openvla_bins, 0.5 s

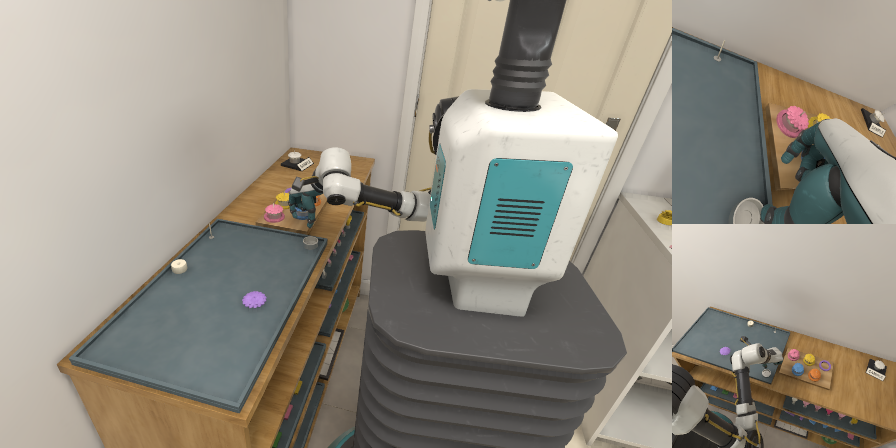R -96 -15 1091, -6 84 54, -69 -42 59, 32, tips 15 14 125, 15 79 125, 6 43 74, -10 40 66, -21 39 59. Base. Camera 650, 4 -85 -52

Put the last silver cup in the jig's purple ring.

144 134 120 126 142 137 85 128 128 128 128 128 128 128 128 128 128 128 128 128 128 128 128 128 128
